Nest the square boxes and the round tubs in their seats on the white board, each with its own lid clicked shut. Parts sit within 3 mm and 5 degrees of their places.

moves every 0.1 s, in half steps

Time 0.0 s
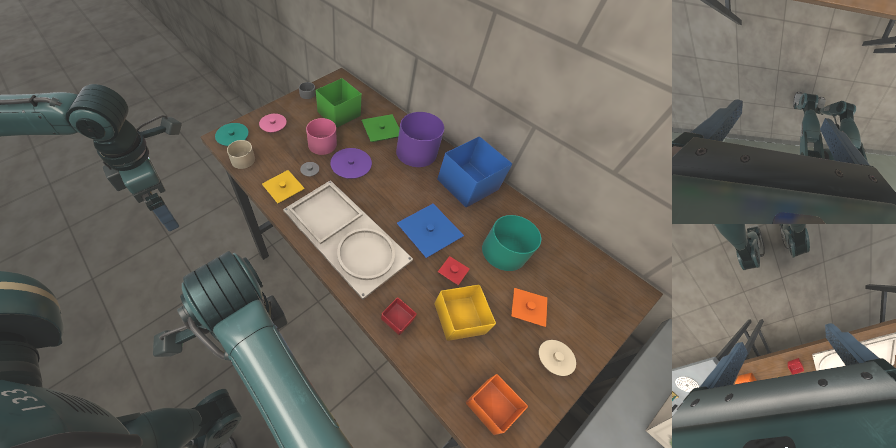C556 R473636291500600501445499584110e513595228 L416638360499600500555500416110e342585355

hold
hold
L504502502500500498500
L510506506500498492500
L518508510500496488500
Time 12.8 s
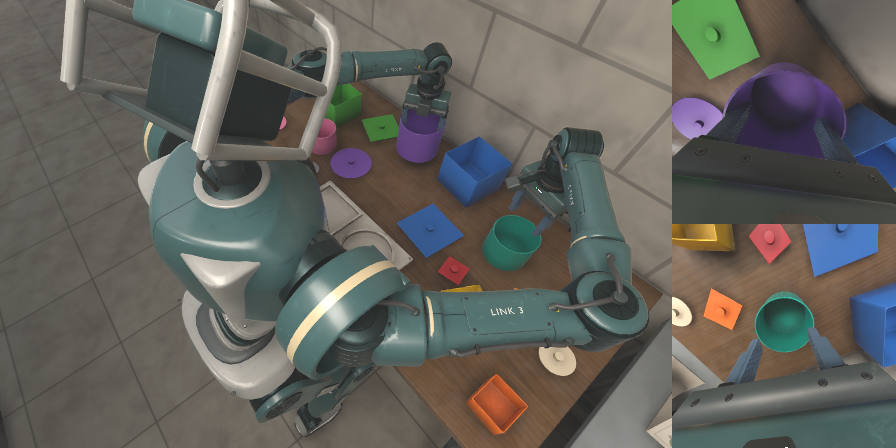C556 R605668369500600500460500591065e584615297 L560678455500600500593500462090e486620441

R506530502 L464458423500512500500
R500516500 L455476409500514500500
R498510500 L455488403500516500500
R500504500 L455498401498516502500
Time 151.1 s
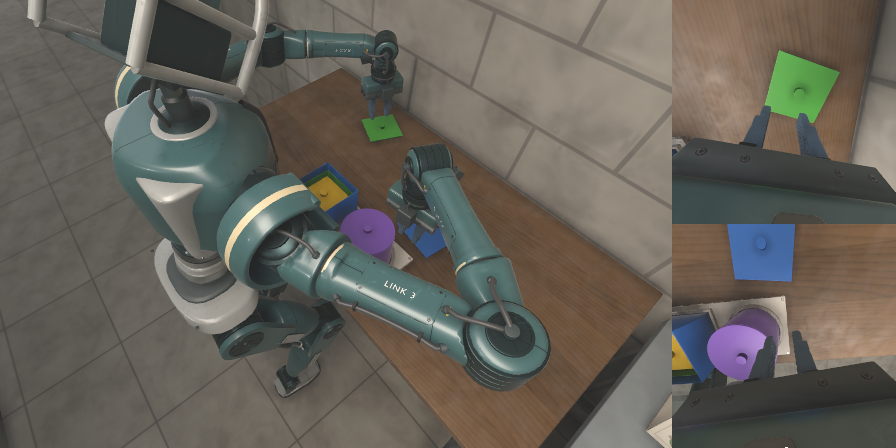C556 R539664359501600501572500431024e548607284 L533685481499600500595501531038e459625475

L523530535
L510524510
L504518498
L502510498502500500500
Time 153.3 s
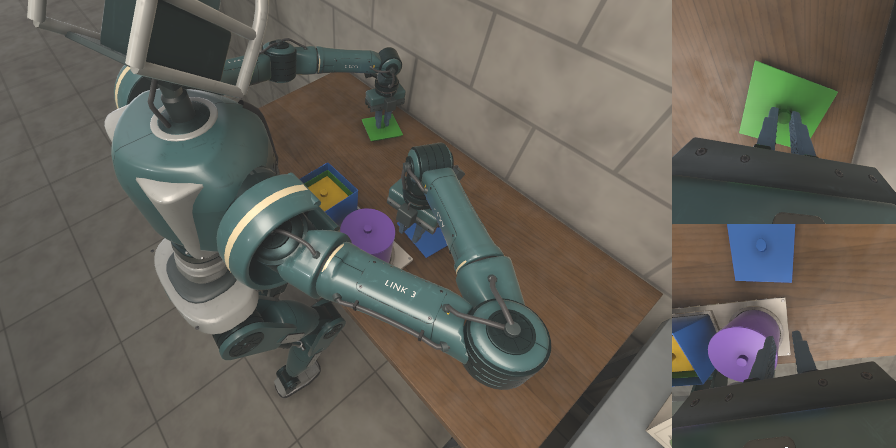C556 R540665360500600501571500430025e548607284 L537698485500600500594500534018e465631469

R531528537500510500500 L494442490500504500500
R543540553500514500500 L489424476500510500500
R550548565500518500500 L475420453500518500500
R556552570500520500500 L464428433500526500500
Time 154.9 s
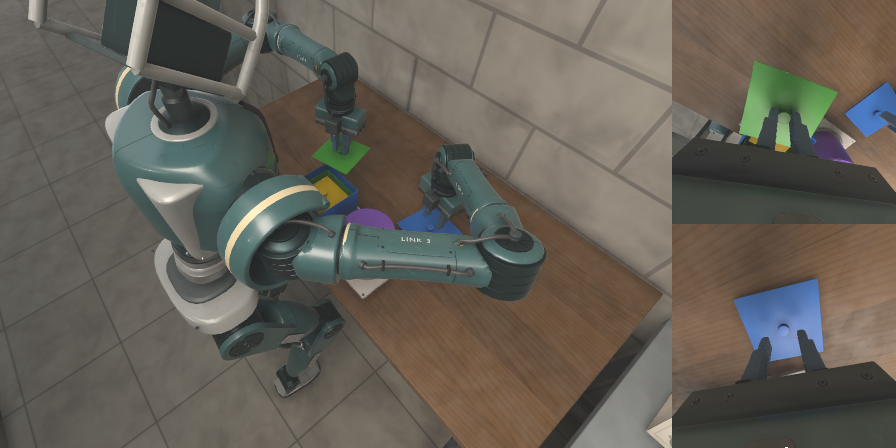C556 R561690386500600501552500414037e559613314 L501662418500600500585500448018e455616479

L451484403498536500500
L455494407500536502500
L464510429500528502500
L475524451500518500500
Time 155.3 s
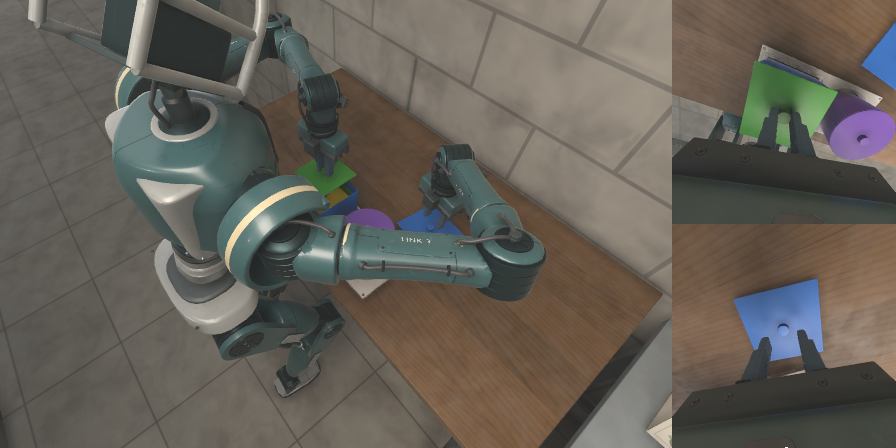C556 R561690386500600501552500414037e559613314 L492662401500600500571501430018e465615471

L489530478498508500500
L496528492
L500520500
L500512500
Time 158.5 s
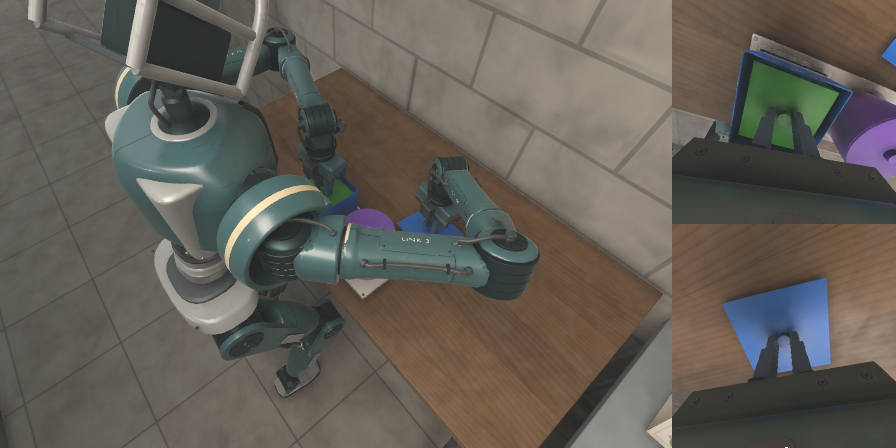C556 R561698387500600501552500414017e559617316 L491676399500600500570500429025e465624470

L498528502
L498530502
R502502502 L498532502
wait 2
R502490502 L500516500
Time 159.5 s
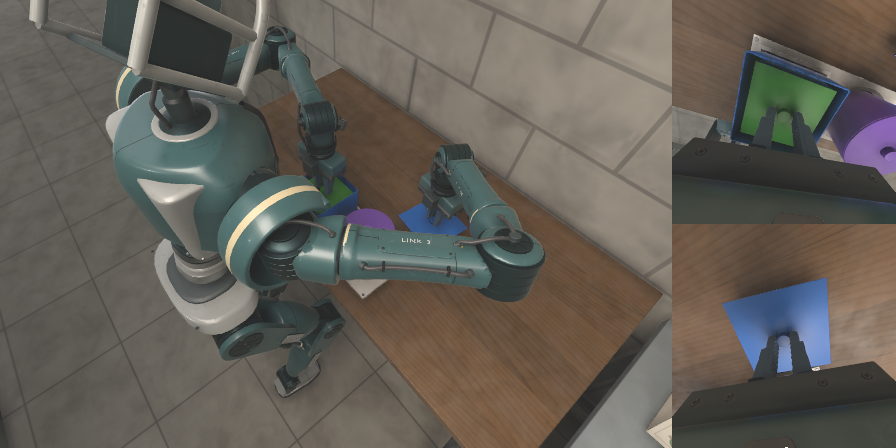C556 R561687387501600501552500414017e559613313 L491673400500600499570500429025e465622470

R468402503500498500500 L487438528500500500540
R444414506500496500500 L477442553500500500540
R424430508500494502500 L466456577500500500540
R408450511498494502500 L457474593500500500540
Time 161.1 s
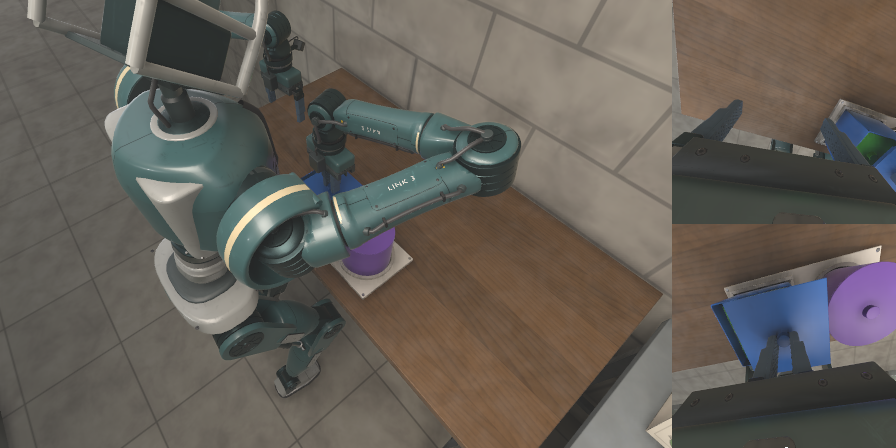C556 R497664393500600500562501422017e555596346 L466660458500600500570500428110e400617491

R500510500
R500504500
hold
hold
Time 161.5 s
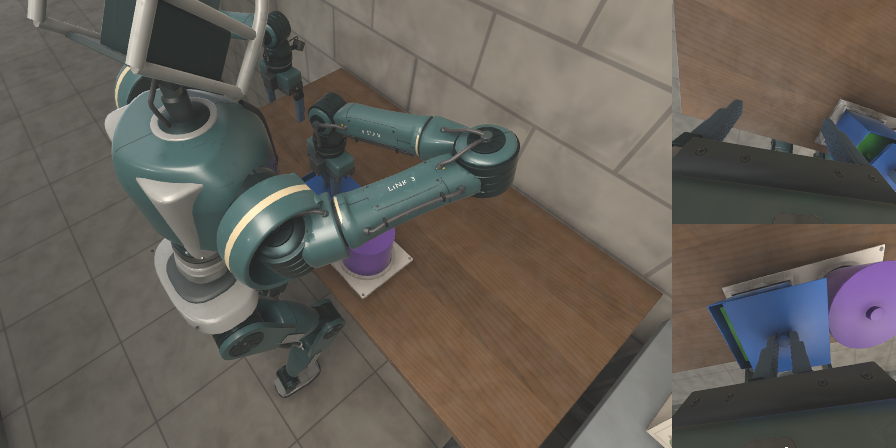C556 R497666393499600501562501422017e555596347 L466660458500600500570500428110e400617491

hold
R494500510
R485502520
R477504529e483494542
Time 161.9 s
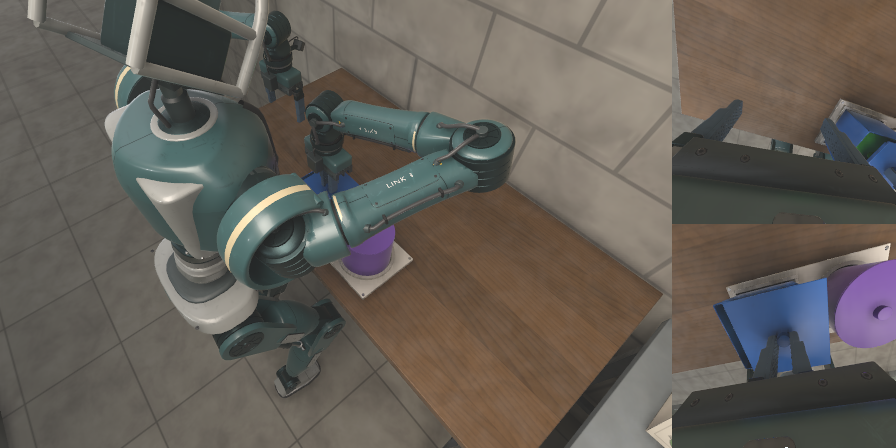C556 R495666396499600500562501422017e554597349 L466660458500600500570500428110e400617491

R473506533
R479508525
R490510514
R496510504
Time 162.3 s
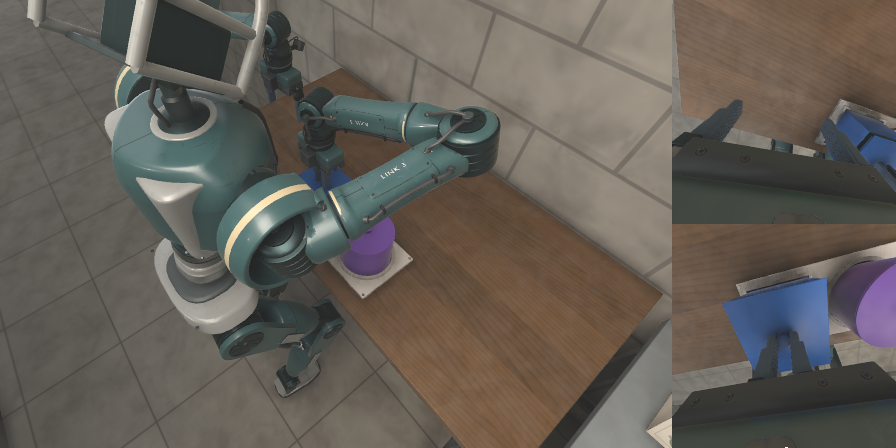C556 R491668401499600500562501422017e551596357 L466660458500600500570500428110e400617491

R498508500
hold
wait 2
R500502500
R500504500
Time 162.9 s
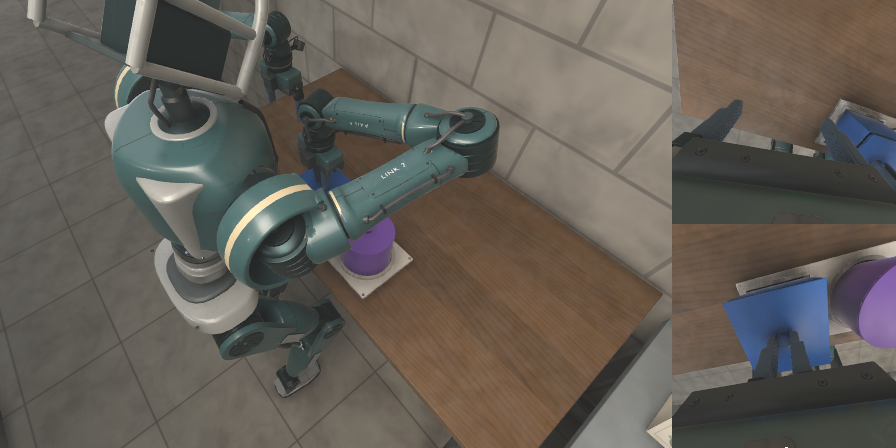C556 R491669401499600501562501422017e551597357 L466660458500600500570500428110e400617491

R500506500
R500508500
R500506500
R500504500500500498510
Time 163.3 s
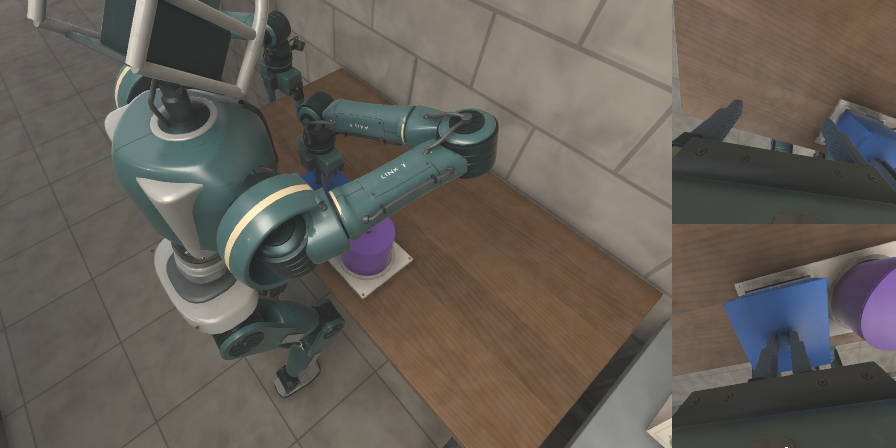C556 R491670401499600500562501422017e551598357 L466660458500600500570500429110e400617491

R500504500500500500507
hold
R500504500500500500500
R500506500
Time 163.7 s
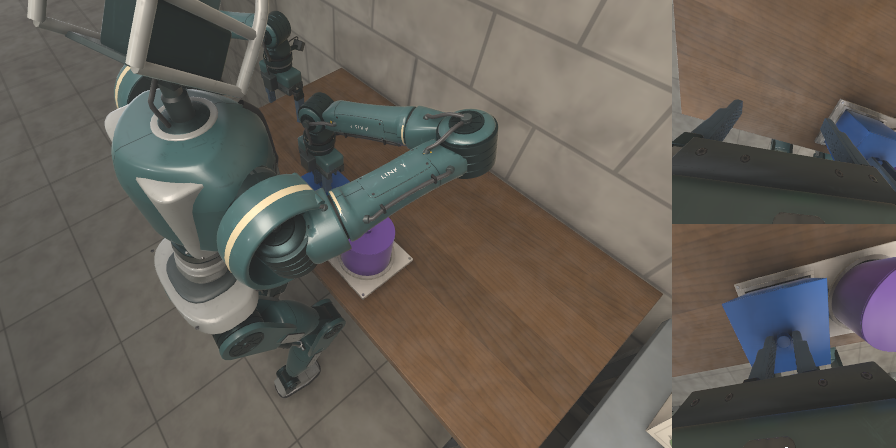C556 R491671401500600501562501422024e551598358 L466660458500600500570500429110e400617491

R500512500
R500518498
R502524498
R502530496
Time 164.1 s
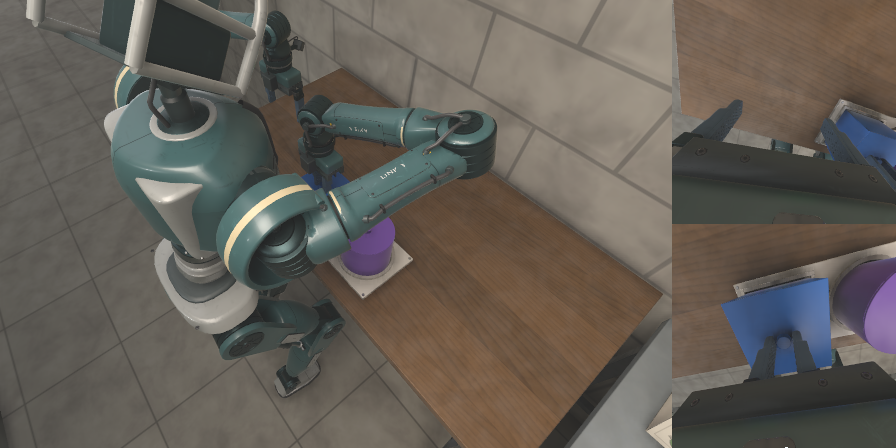C556 R491672401500600501562501422024e551599358 L466660458500600500570500429110e400617491

R502532496
hold
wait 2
R500516498
R500500500
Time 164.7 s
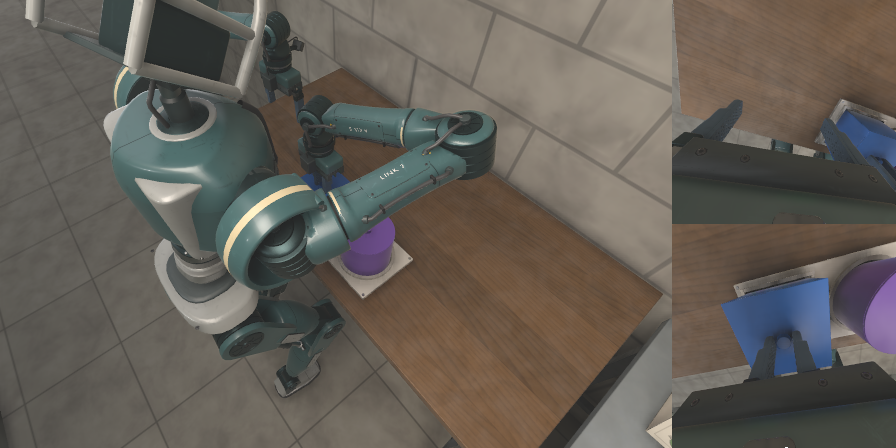C556 R491672401500600501562501422024e551599358 L466661458500600500570500428110e400617491

R500486500
R502472498
R510458492
R524452483500500500540
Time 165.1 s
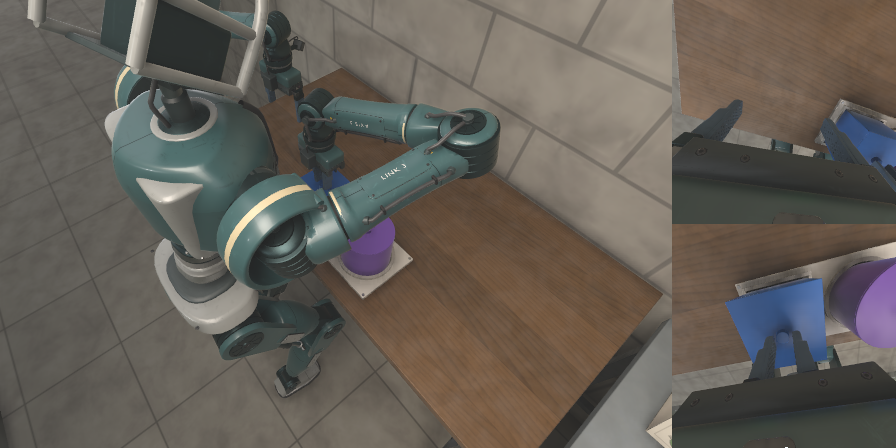C556 R492667400500600501562500422024e551596356 L466660458500600500570500429110e400617491

R549456463500500500540
R570468446500500500540
R580482436500500500540
R582492432500500500540e520510370
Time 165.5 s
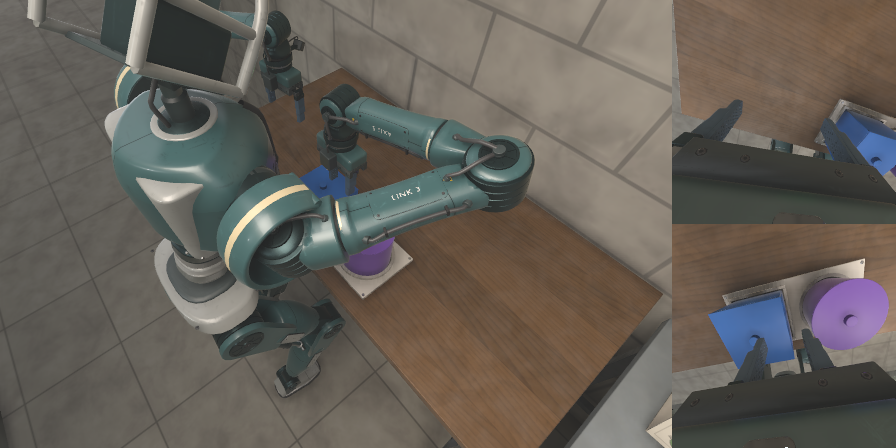C556 R505659390500600501562501422054e557595335 L466660458500600500570500429110e400617491

R580500428498500500540e508514370
R578502428498500500540 Le500494500
R578502428498500500538
R578502426
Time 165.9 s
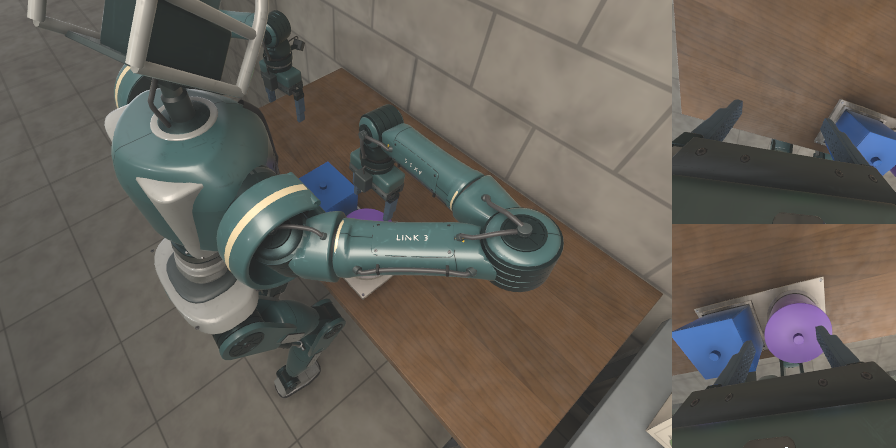C556 R522659374499600501562501422090e556599307 L466660458500600500570500429110e400616491

R576504424 L500502500
R574504422
R572504422
R572502420
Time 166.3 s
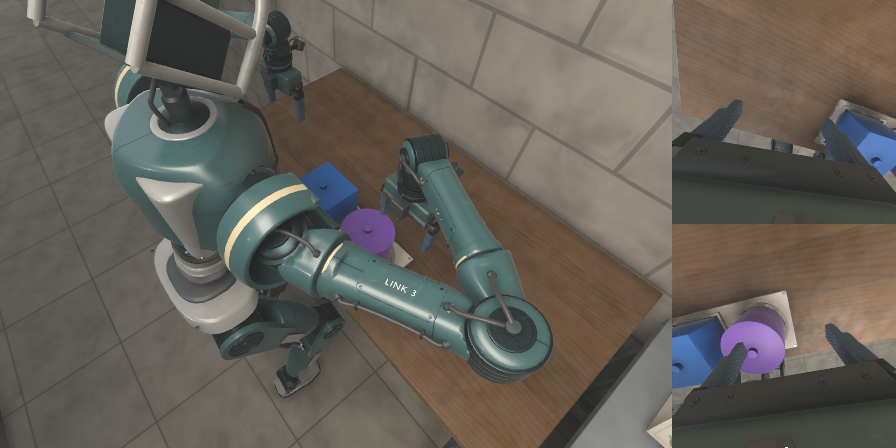C556 R538660358500600500562501422110e547607283 L466660458500600500570500429110e400616491

R566502424
R560502430
R543502447
R529502467
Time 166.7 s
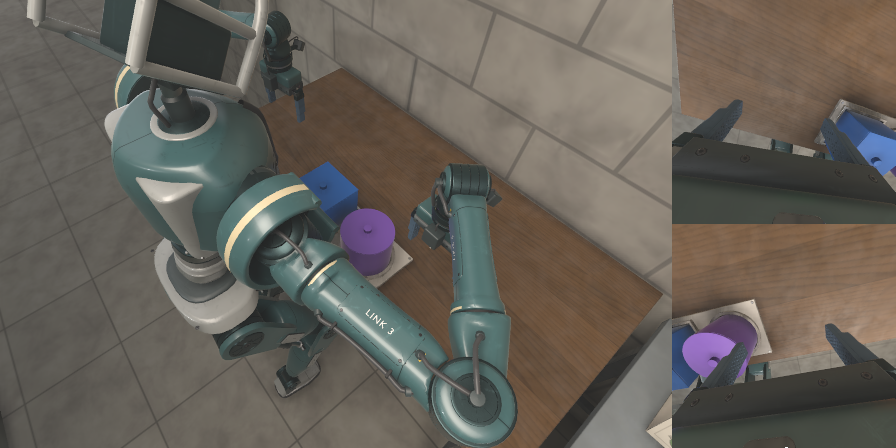C556 R550660343500600500562500422110e537613269 L466660458500600500570500429110e400616491

R514500484
hold
hold
hold
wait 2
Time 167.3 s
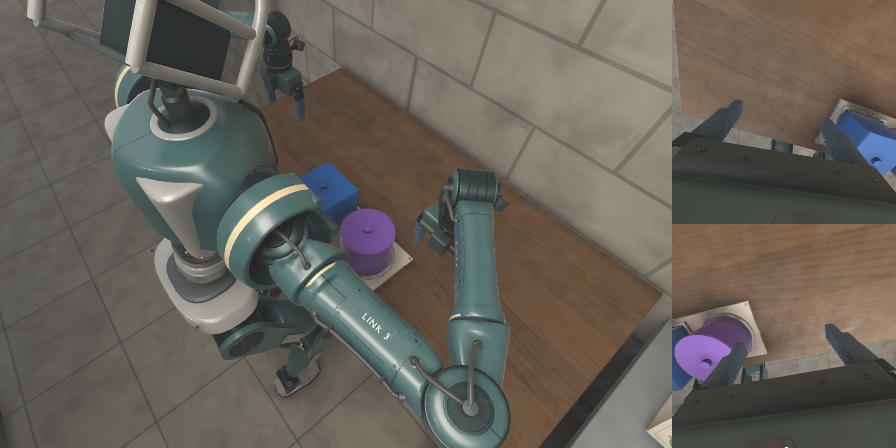C556 R552660341500600500562500422110e535613268 L466660458500600500570500428110e400616491

hold
R498502502
hold
R500500500
hold
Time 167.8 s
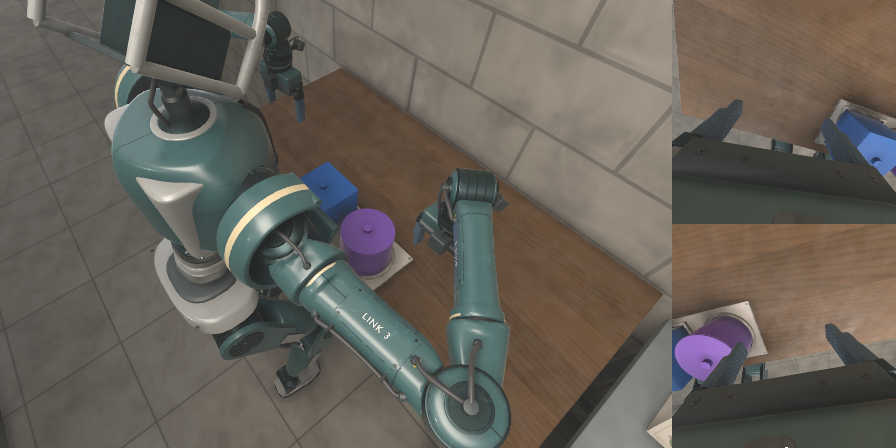C556 R552661341500600500562500422110e535613268 L466660458500600500570500428110e400616491

hold
hold
hold
hold
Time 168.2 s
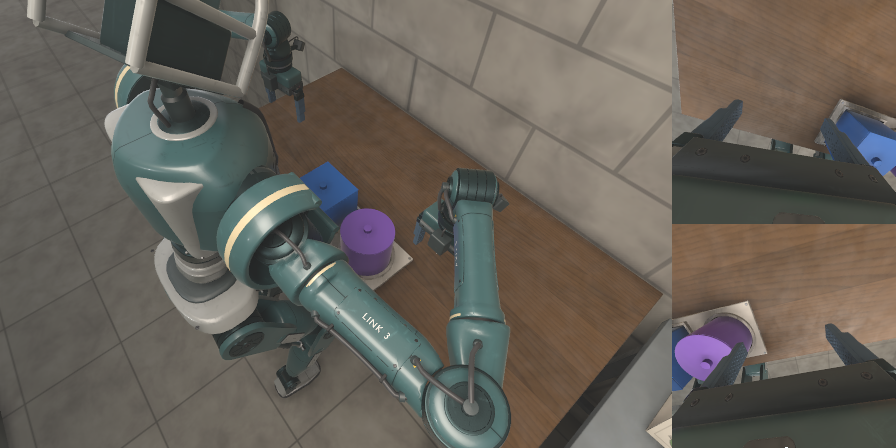C556 R552660341500600500562500422110e535613268 L466660458500600500570500428110e400616491

hold
hold
hold
hold
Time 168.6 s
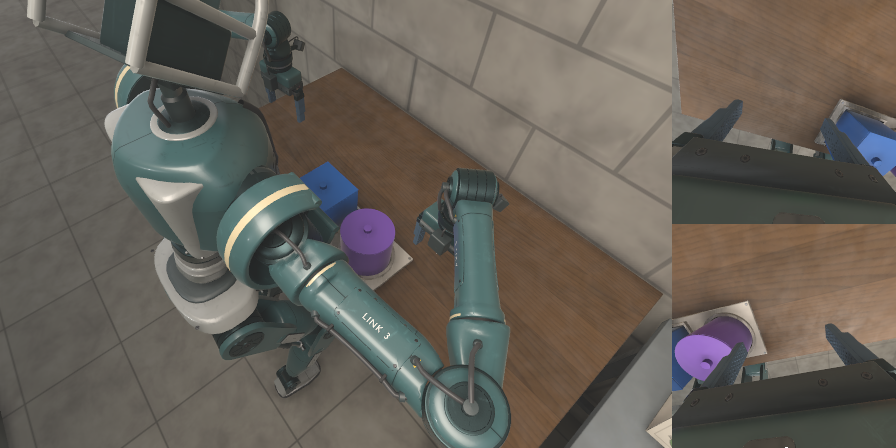C556 R552660341500600500562500422110e535613268 L466660458500600500570500428110e400616491

done
